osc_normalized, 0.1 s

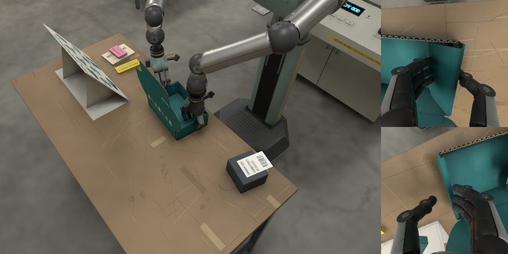R 611 -136 88, 7 15 -99, 29 94 16, 31, tips 0 -25 145, 23 25 147, 0 24 146, -23 24 146. L 617 109 54, 0 -6 -100, 11 99 -6, 43, tips 0 31 145, 23 -30 146, 0 -30 146, -23 -30 146. Base. Camera 1143 723 1053, -39 -47 -79, -78 63 1

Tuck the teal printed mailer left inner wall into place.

[0.000, 0.000, 0.000, 0.000, 0.000, 0.000, 0.51, 0.000, 0.000, 0.000, 0.000, 0.000, 0.000, 0.000, 0.000, 0.000, 0.000, 0.000, 0.000, 0.005, -0.001, -0.037, 0.090, -0.006, 0.002, 0.31, 0.000, 0.000, 0.000, 0.000, 0.000, 0.000, 0.000, 0.000, 0.000, 0.000, 0.000, 0.000, 0.000, 0.000, 0.000]
